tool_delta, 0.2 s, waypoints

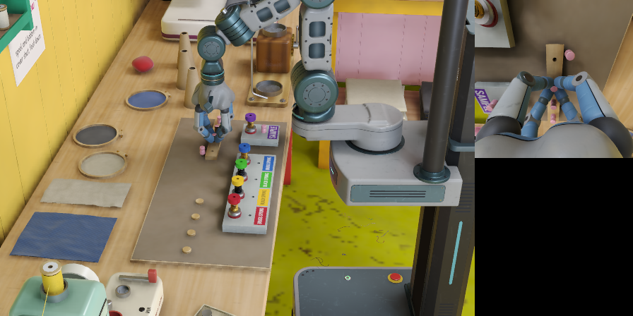R -73 1055 1778, 0 100 0, -64 0 77, 6, tips 0 -12 156, 13 0 156, 0 13 157, -12 0 157. Base. Camera 1096, -1 54 84, 100 1 0

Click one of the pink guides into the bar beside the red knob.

R500500500500500500494t500524484i463500470m500462468r538500469 B500500500
